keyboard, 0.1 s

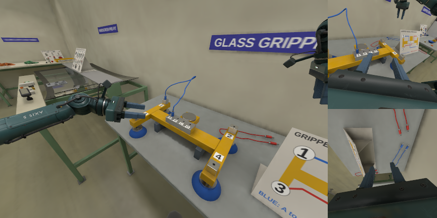R 541 163 339, 27 95 -18, 55 1 84, 44. L -87 237 368, 95 25 17, 18 1 -98, 56. Base. Camera 524, 0 52 85, 100 0 0

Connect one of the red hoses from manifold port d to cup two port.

B -3 -15 1.5
